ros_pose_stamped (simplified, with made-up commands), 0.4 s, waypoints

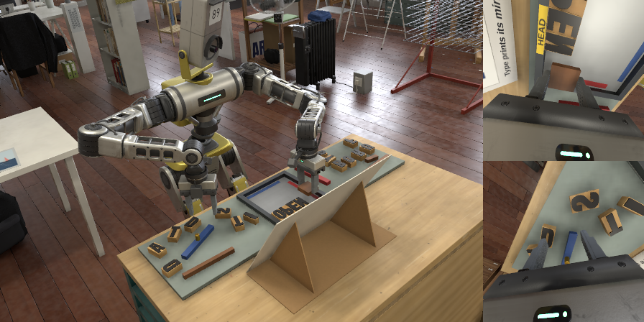R 392 -259 76, 1 0 -100, 67 74 0, 64. L 519 72 69, -1 1 -100, -100 0 1, 50. Base. Camera 1405 -774 904, -71 48 -51, 60 79 -10
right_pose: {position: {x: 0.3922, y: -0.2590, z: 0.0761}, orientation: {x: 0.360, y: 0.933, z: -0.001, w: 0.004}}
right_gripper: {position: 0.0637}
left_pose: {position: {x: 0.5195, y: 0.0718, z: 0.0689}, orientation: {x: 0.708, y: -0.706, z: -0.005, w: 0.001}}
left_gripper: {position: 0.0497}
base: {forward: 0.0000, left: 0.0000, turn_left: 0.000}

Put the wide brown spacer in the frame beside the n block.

right_pose: {position: {x: 0.3921, y: -0.2586, z: 0.0764}, orientation: {x: 0.360, y: 0.933, z: -0.001, w: 0.004}}
left_pose: {position: {x: 0.5249, y: 0.0643, z: 0.0669}, orientation: {x: 0.707, y: -0.707, z: 0.002, w: -0.001}}
left_gripper: {position: 0.0418}
base: {forward: 0.0002, left: 0.0000, turn_left: 0.000}
